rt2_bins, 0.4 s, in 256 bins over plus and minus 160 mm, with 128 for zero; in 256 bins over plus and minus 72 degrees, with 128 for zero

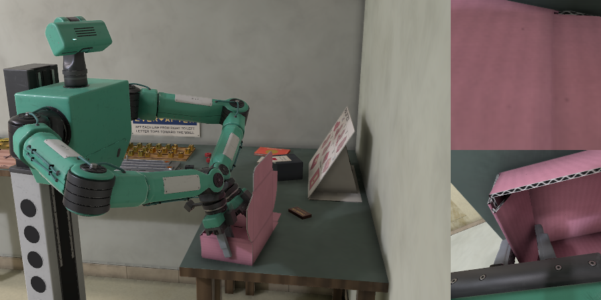R 607 -120 33, 30 3 -95, 1 100 3, 29. L 630 92 18, 70 1 -71, -1 100 0, 3. Base. Camera 1064 -1329 714, -34 89 -29, 93 36 -1

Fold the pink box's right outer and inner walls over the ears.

0 132 130 124 126 121 130 190 128 128 128 128 128 128 255 128 128 128
